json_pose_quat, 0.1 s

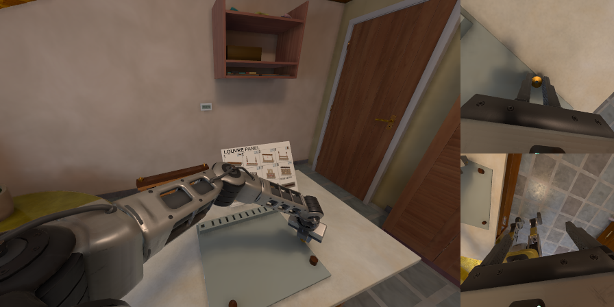R 320 -220 411, 0 0 -100, 0 -100 0, 110. L 606 89 41, 34 -2 -94, -3 -100 1, 21. Base. Head 39 25. Camera 112 58 584, 70 57 -42, 63 -78 0
{"right": {"position": [0.320, -0.220, 0.411], "rotation": [0.001, -1.000, 0.000, 0.000], "gripper": 0.110}, "left": {"position": [0.606, 0.089, 0.041], "rotation": [0.006, 0.985, -0.017, 0.174], "gripper": 0.021}, "base": [0.000, 0.000, 0.000], "head": [0.681, 0.435]}

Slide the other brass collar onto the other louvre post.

{"left": {"position": [0.605, 0.112, 0.077], "rotation": [0.003, 0.985, -0.004, 0.174], "gripper": 0.016}}
